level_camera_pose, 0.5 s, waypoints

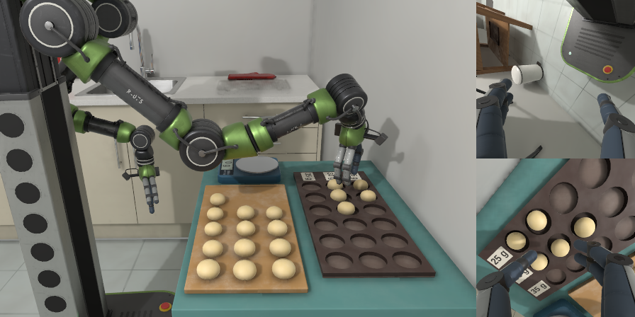R 282 420 913, 0 100 0, -59 0 -81, 56, tips 0 -37 145, 12 36 146, -12 36 147. L -308 638 1163, 20 76 -62, -24 65 72, 126, tips 0 75 145, 12 -74 147, -12 -74 147. Base. Camera 1351, -1 38 93, 100 2 0
R570605478500600500441500419056t500500500i500500500m500500500 L423660541520576438476565572126t500500500i500500500m500500500 B500500500

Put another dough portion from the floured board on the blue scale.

R518605476500600500446500416057
